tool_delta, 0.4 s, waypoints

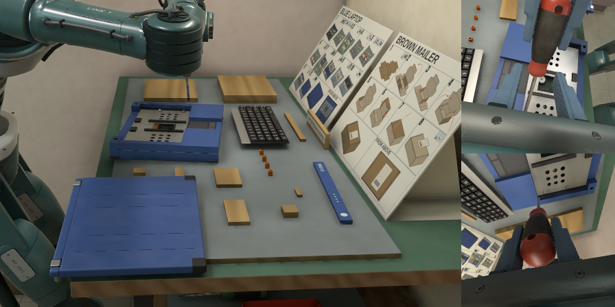R -92 300 1319, 2 82 57, -100 1 3, 33. L -90 313 1375, -1 65 -76, -100 0 2, 40. Base. Camera 506, 1 37 93, 100 -3 0

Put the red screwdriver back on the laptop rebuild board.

R499500499500500500485 L500500534500500500500 B500500500
